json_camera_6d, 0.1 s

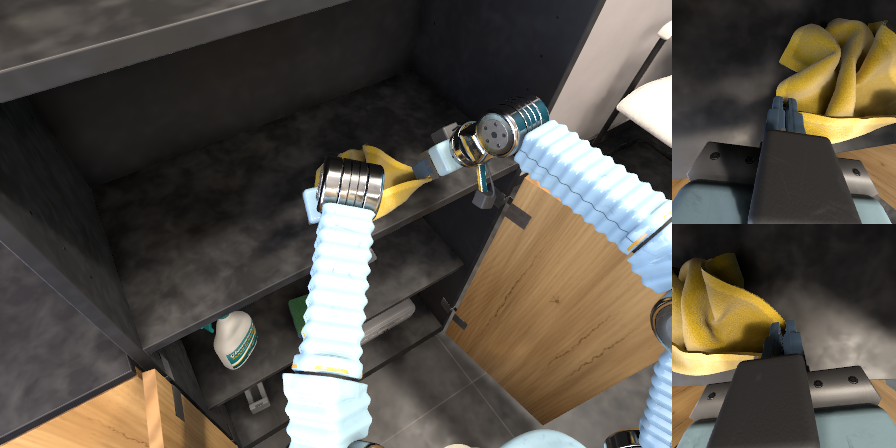R 162 -102 789, -36 15 92, 83 -40 39, 7. L -10 -28 731, -12 6 99, 97 -23 13, 5. Camera 1437, 0 -60 -80
{"right": {"position": [0.162, -0.102, 0.789], "rotation": [-0.428, -0.903, -0.017, 0.830, -0.401, 0.387], "gripper": 0.007}, "left": {"position": [-0.010, -0.028, 0.731], "rotation": [-0.233, -0.972, 0.036, 0.965, -0.227, 0.128], "gripper": 0.005}}

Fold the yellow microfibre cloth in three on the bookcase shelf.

{"right": {"position": [0.158, -0.099, 0.789], "rotation": [-0.429, -0.903, -0.014, 0.831, -0.401, 0.386], "gripper": 0.002}, "left": {"position": [-0.006, -0.029, 0.733], "rotation": [-0.233, -0.972, 0.040, 0.965, -0.226, 0.129], "gripper": 0.007}}
